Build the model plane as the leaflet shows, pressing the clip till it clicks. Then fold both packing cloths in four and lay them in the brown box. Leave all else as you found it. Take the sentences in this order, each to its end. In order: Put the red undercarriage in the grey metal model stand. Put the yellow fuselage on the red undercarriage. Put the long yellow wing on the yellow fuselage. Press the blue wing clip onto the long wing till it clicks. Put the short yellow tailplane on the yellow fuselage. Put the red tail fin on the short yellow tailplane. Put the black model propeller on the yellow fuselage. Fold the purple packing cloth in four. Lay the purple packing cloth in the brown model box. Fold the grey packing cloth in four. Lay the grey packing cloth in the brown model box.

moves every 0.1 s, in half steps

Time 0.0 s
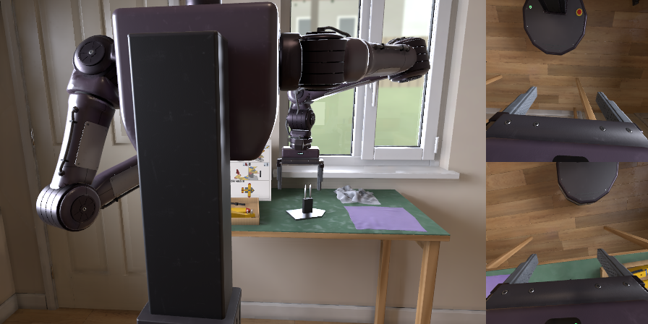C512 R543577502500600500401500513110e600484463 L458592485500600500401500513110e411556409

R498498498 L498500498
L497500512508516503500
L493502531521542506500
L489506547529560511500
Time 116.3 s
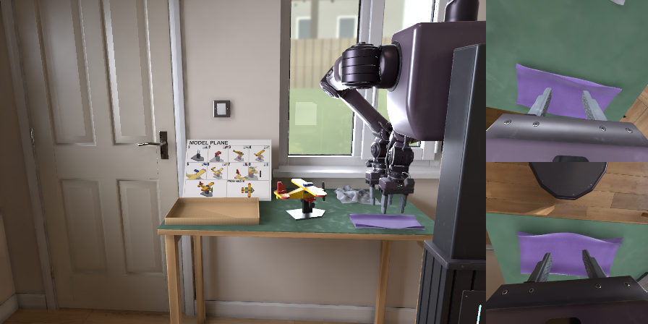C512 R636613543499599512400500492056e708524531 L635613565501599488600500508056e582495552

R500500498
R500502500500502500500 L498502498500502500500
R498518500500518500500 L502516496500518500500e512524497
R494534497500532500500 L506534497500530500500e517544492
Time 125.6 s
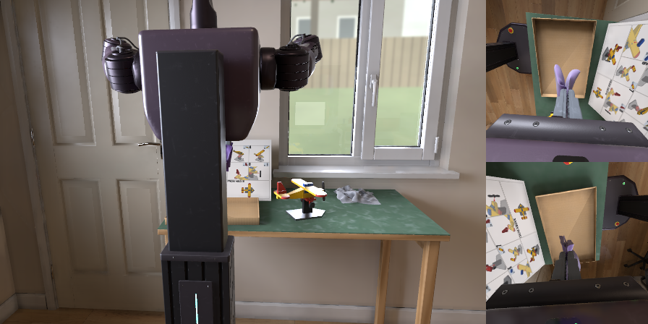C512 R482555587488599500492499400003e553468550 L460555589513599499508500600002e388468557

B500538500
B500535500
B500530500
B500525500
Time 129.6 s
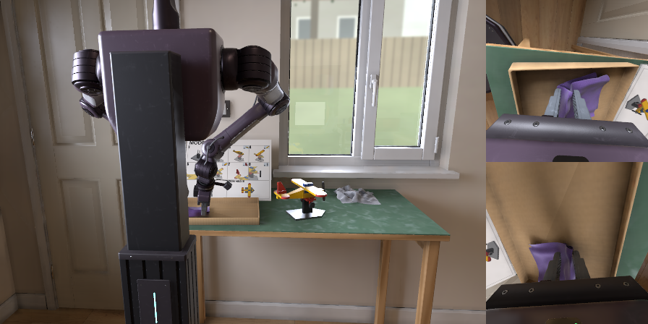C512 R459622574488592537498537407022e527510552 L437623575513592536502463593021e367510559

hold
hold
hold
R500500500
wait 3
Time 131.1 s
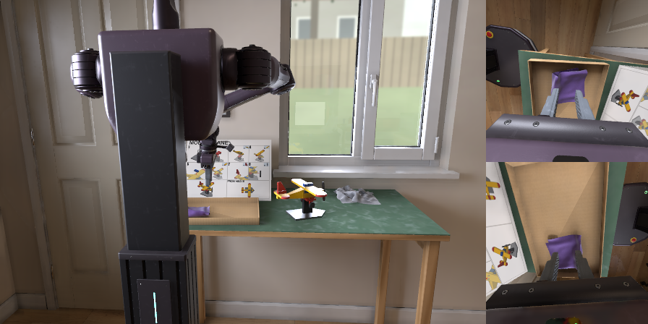C512 R466590578497599512496512401030e533492554 L433590579504599512505488599029e363493561

R569420533482506494500 L492418541481504508500
R568434525484504496500 L495432534485504507500
R558448518488504497500e524458486 L495448526489504505500e521452508
R543462512492504497500e513458491 L496462520492502503500e523446506
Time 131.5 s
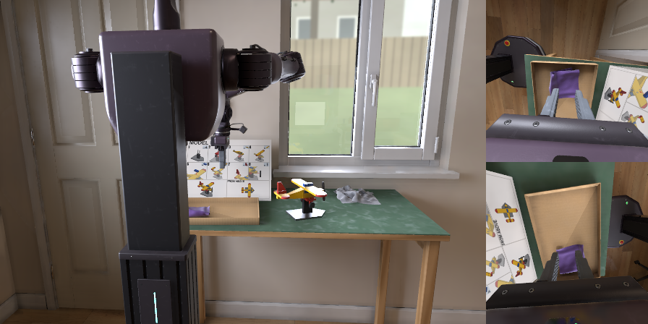C512 R480576583500600502493502400030e540482550 L432576587500600502508498600029e366483562

R522480504e502474496 L497478512
R508494501498500500500
R500498498
hold
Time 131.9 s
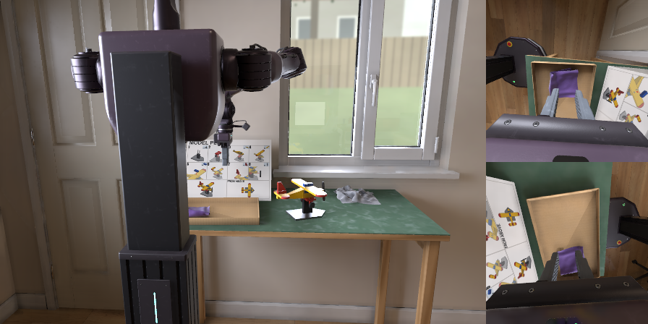C512 R481575584500600500492500400030e541478549 L431575588500600500508500600029e367479562

hold
hold
B500499500
B500495500
B501489500
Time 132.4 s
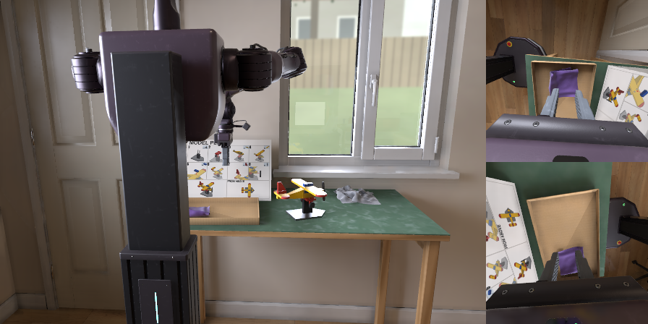C512 R482575583500600500492500400030e542478549 L432575588500600501508499600029e368479562

B502483500
B502477500
R506500499 B502472500
L504498496 B503467500
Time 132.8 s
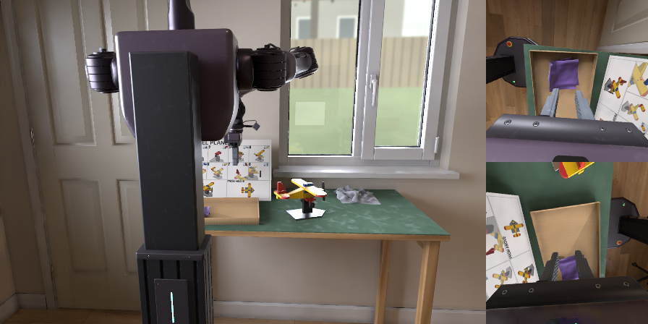C512 R494575584500600500492500400030e552478549 L444575588500600501508499600029e378479562

B503462500
B503457500
B504453500
B505449501
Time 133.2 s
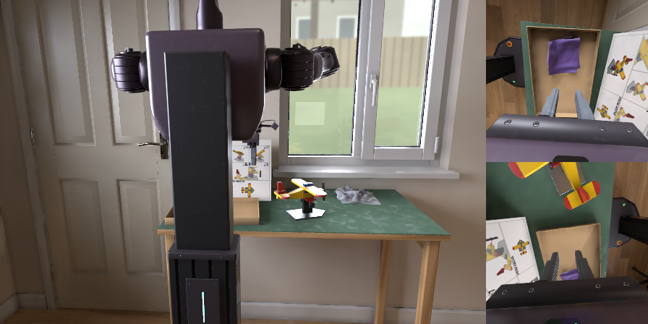C512 R513575584500600500492500400030e570478549 L463575588500600501508499600029e396479562

B505445501
B504442500
B504440500
B505438500
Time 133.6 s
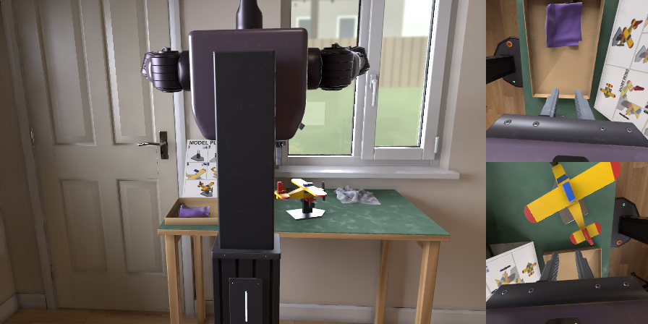C512 R539575584500600500493500400030e596478550 L489575588500600501507499600029e422479562

B506435500
B506434500
B505433501
B505433501
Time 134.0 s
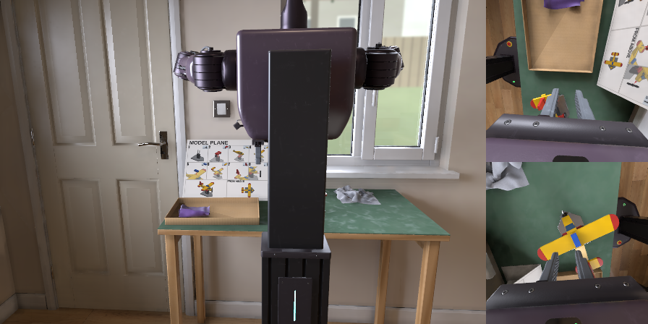C512 R568575584500600500493500400030e625478550 L519575588500600500507500600029e451479562

B506433500
B506434500
B505435500
B505437500
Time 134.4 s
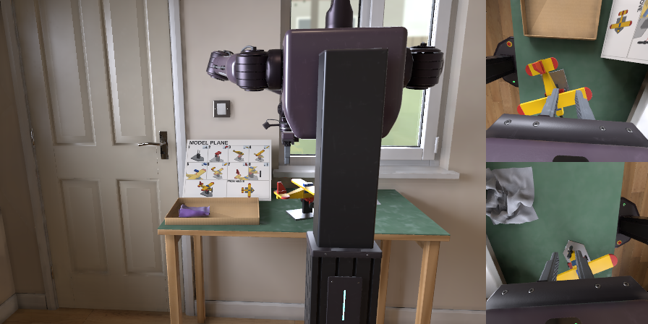C512 R594575584500600500493500400030e654478550 L544575588500600501507499600029e480479562

B505439500
B505441501
B504444501
B504448500
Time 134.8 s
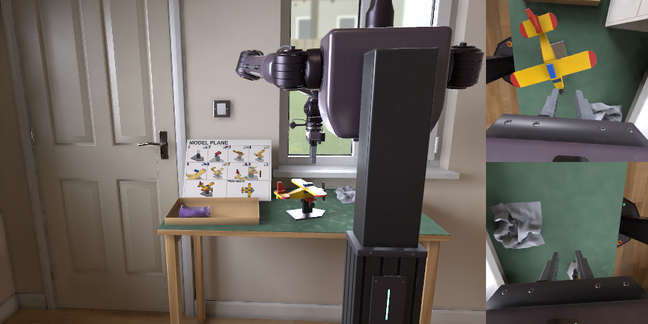C512 R623575584499600500493500400030e680478550 L574575588500600501507499600029e506479562

B504452500
B504456500
B503461500
B503466500
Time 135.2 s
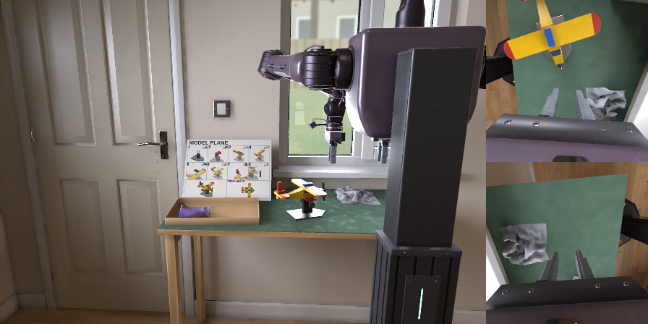C512 R643575584499600500493500400030e700478550 L593575588500600501507499600029e526479562

B502471500
B502476500
B502482500
B501487500
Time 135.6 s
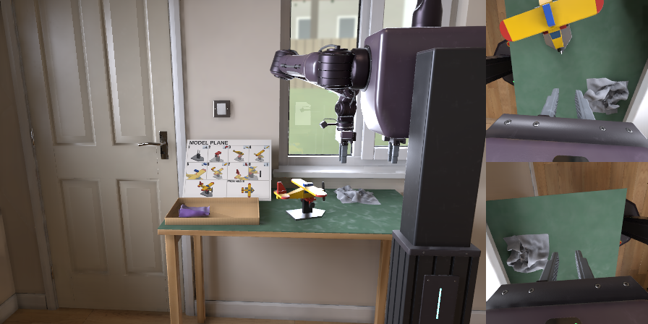C512 R652575584499600500493500400030e711478551 L602575588500600501507499600029e537479563

B500493500
hold
hold
hold
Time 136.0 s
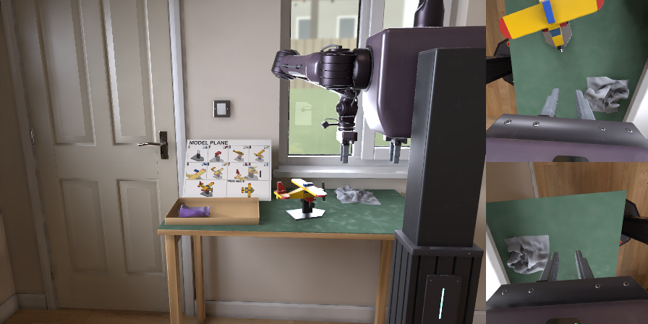C512 R653575584500600500493500400030e713478550 L603575588500600501507499600029e539479562

hold
hold
hold
hold
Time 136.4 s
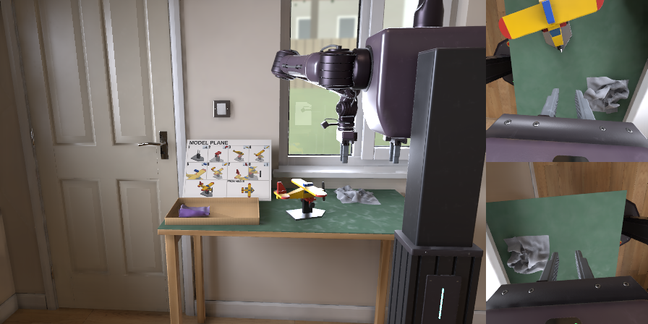C512 R653575584500600500493500400030e713478550 L603575588500600501507499600029e539479562

hold
hold
R496512516500502500500 L509510515500502500500
R494528538500504500500 L520526536500504500500
R492548558500504500500 L532546558500504500500
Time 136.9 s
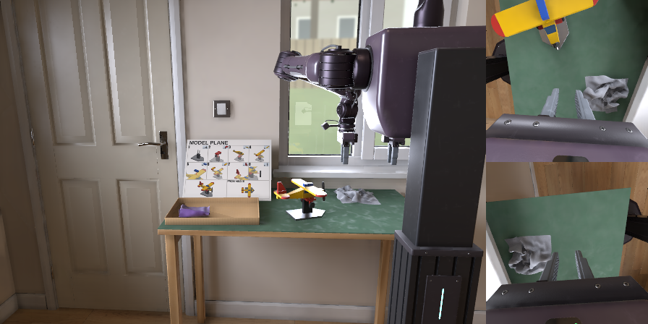C512 R652578588500600500491500400030e710480552 L605578592500600500509500600029e543481564

R489564569500504500500 L539564570500504500500
R487582571500504500500 L539580572500504500500
R487594565502504500500 L536590566500504500500
R492592543502504500500 L525594547
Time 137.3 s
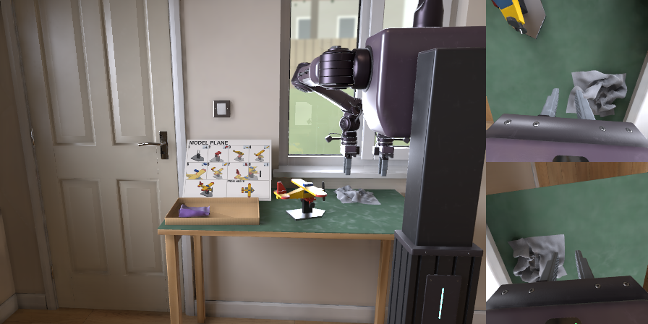C512 R650593602500600499489499401030e696492557 L613592606500600499511501599029e561492568

R496584524 L517588526502502498500
R497568508e453546503 L507570511
R498550498 L500552502502502500500
R498524498 L498528498
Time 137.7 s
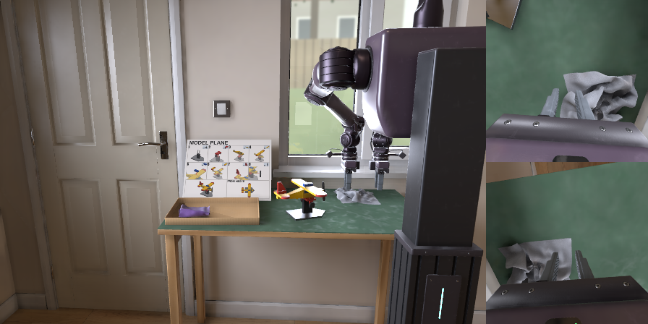C512 R649611608500600499487499401030e688501558 L616611612500600499513501599029e571503566

hold
hold
hold
R500498496
R500500496 L498500496500496500500
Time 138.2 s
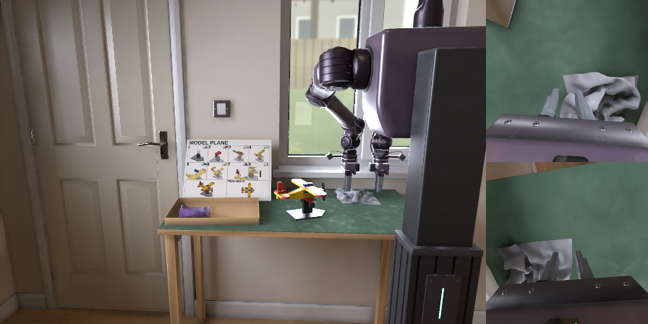C512 R649612608500600500487500401030e687502557 L616613612500600500513500599029e572504566

R500512496500506500500 L498510496500484500500
R501528494500510498500 L496524498500474500500
R501540494500508498500 L496538500502480500500
R501546492 L496546500502490500500
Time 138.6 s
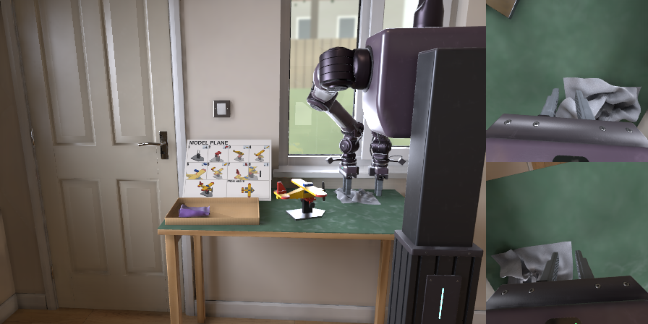C512 R649618607501600499482500402030e685506557 L615618612500600500499500600029e573508565

R501544494 L498544498
R501536494 L498536496
R500526496 L498526496
R500518496 L498518496
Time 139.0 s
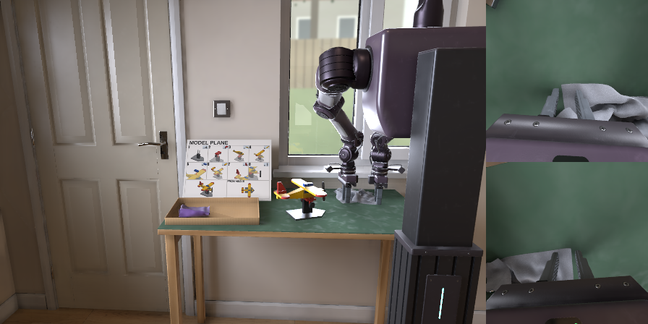C512 R649627607500600499482499402030e680512555 L615627613500600500498500600029e579515561

L498508496
hold
hold
R500504496500500500495 L498502496498498500495
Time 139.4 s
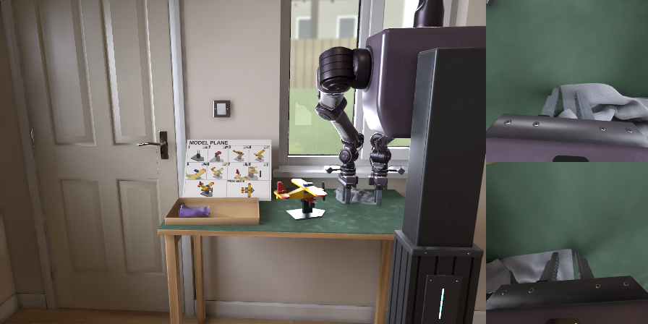C512 R649627607501600500482500402030e679513555 L615627613500600500498500600029e581516561

L498504496
L497504494500500500500
R501504494498500500495 L497504492500502500495
hold
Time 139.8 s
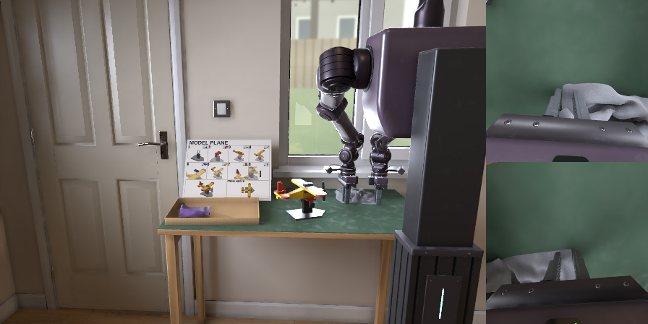C512 R649627607501600500482500402021e679513555 L615627613500600501497499600020e581516561

R501504492500498500495 L497504492498500500495
hold
R501504492498500502495 L497504492498500500495
hold
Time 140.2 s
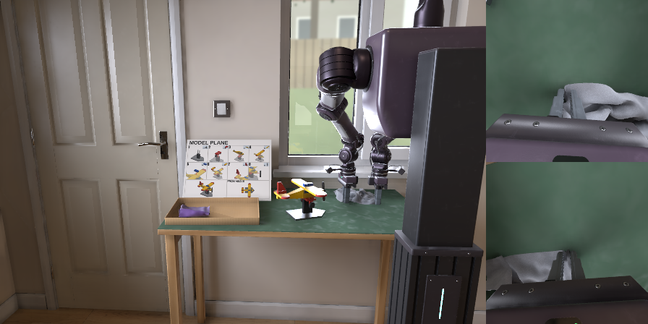C512 R649627607500600501482501402012e680513555 L615627613500600500497500600011e581516560

R501504494498502500497 L497504490500500500497
hold
R501504492498500500497 L497504492498500500497
hold
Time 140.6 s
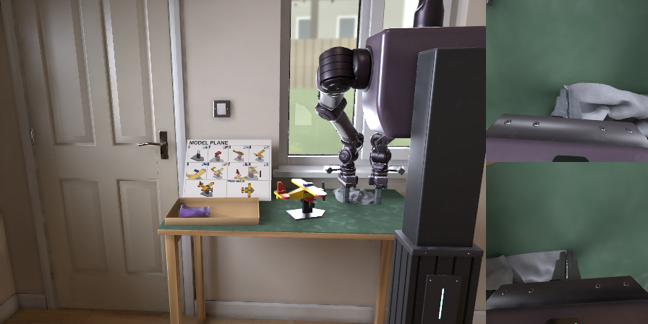C512 R649627607500600500482500402002e680513555 L615627613500600501497499600002e581516561

hold
hold
R503480490500498500497 L495480491500502500497e481478512
R507452487 L489452487500504500500
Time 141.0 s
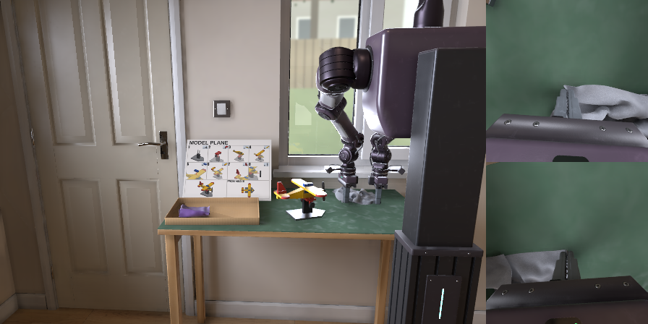C512 R649626606500600500482500402002e682512555 L615626612500600500498500600002e579514562

R516422485500496500500e553440511 L484420484500504500500
R517406476500492500505 L480404476498506500505
R519398468500492500500 L475396467498508500500
R520396462498492500500 L472398459498510500500
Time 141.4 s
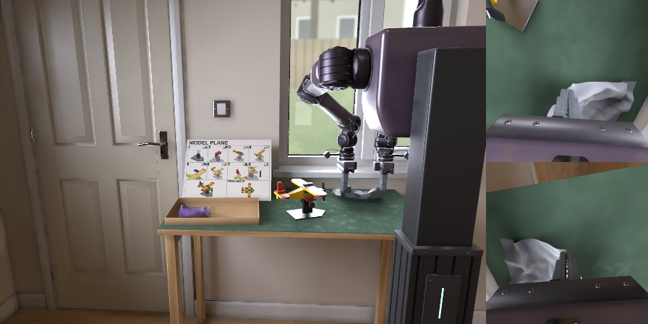C512 R652610603500600501486501401002e697497556 L612610609500600500502500600002e561499567

R520398460498492500500 L474398455498510500500
R518398458498492500500e550436485 L476400455498508500500e444438494
R514398459e542436482 L480398458e455440491
R510396465 L484398460e459440488
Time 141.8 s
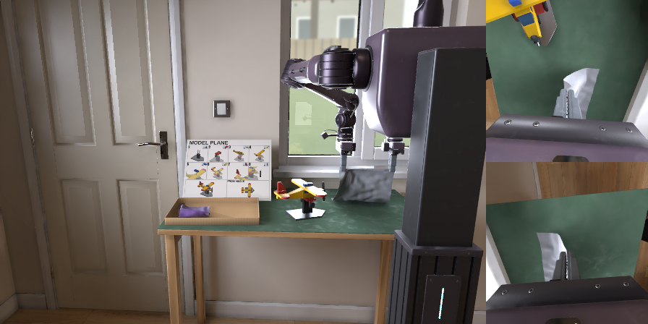C512 R656588595500600501492501400002e710483552 L606588600500600500508500600002e547485565

R505402470 L489402465e475434487
R503410474e510438485 L491412469e483446488
R504430478e505446486 L492428475e487468491
R504454480e507478491 L494452481500500502500
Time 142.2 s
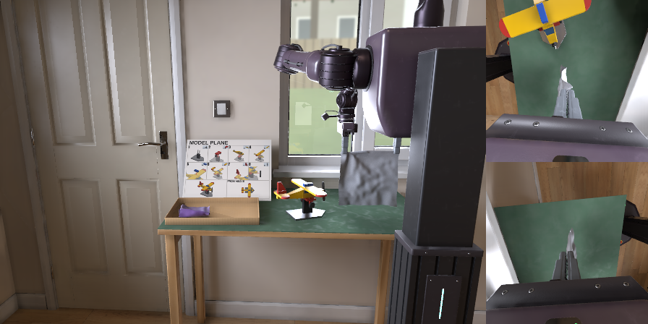C512 R657565588499600501492501400002e714471548 L605565592501600500508500600002e541474562

R504494484e502506500 L495494485
R503532486 L495534485
R503558474 L494556475
R500566460 L492564463
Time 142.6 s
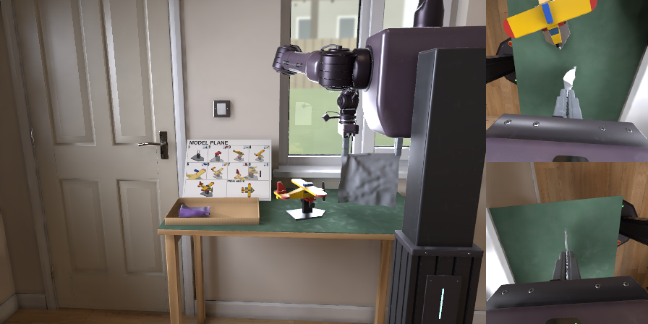C512 R657570585500600500492500400002e715474548 L605570589501600500509500600002e540476562

R499562450 L491564449
R498558441 L490560441
R500558438 L490558441
R498558439 L490558441e498532502
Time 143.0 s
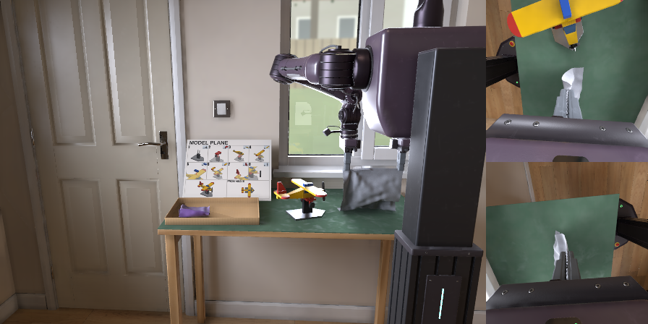C512 R656583573500600500492500400002e717481548 L604583577501600500509500600002e537484562

R500560440 L490560441e500528502
R500560440 L492560443
R500560442e496534504 L492558443
R499554446 L491552447
